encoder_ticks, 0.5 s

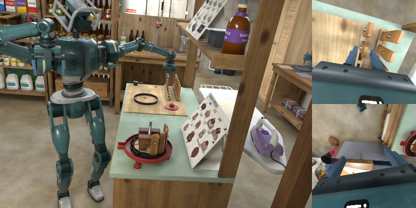R joints 133 54 -100 108 -58 106 -109, 373 -238 409, 0 0 -100, 26 97 0, 110. L joints 76 118 -110 47 -76 68 76, -75 823 132, -20 13 -97, 52 85 1, 36. Torso joints 439. Base. Camera 1565 -489 798, -73 54 -41, 56 82 9
3556,2658,909,3274,1385,3249,810,110,2915,3395,792,2580,1186,2816,2911,36,439,0,0,2048

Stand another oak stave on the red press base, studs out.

3557,2658,909,3274,1385,3250,811,110,2933,3389,763,2574,1190,2801,2912,0,439,0,0,2048
